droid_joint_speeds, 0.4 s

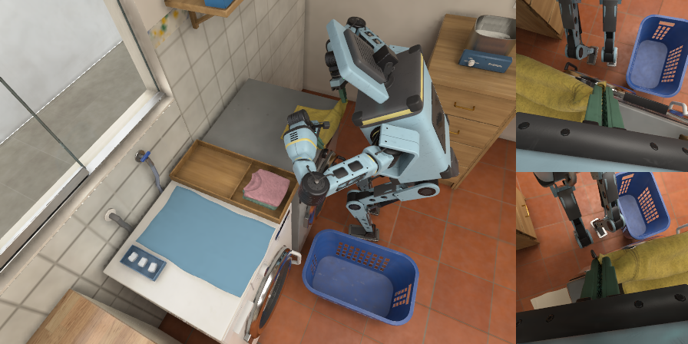R joints 128 56 -82 140 -55 78 -83, 269 -142 930, -37 32 -87, 28 93 22, 3. L joints 130 51 -87 124 127 -90 69, 329 167 930, -45 -19 -87, 5 97 -24, 4. Torso joints 322. Base. Camera 244 1070 2023, 24 -53 -82, -95 -28 -10

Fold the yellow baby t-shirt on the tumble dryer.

[-0.07, 0.01, -0.15, 0.01, -0.17, -0.09, -0.07, 0.97, -0.11, 0.00, -0.06, 0.00, -0.14, 0.07, -0.05, 1.00, 0.002, 0.000, 0.000, 0.000]
